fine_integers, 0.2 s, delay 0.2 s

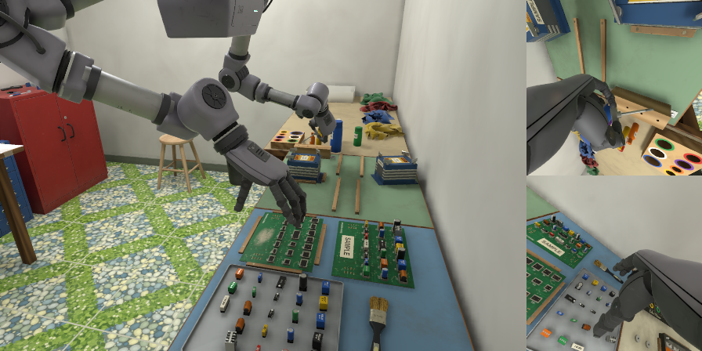R 219 -351 1000, 0 0 -100, 100 0 0, 96, tips 15 -12 123, 26 105 124, 5 106 125, -16 106 122, -40 102 103. L 204 503 900, -39 76 -51, -71 10 69, 14, tips 16 -26 109, 22 -64 109, 5 -45 63, -12 -43 57, -28 -40 51. Base. Camera 365 -900 1316, -25 88 -40, 96 26 -2
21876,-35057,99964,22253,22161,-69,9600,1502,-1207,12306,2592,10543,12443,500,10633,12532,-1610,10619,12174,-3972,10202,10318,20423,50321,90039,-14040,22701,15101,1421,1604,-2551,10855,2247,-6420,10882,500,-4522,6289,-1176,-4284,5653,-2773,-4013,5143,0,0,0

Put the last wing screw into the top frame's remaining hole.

21892,-35056,99968,22247,22155,-64,9600,1499,-1201,12307,2592,10539,12445,500,10631,12533,-1610,10615,12175,-3972,10200,10320,22141,47350,94551,-15977,19919,9702,0,1702,-3151,10641,2250,-5969,10736,500,-4525,6364,-1161,-4289,5720,-2748,-4019,5211,-15,-6,2
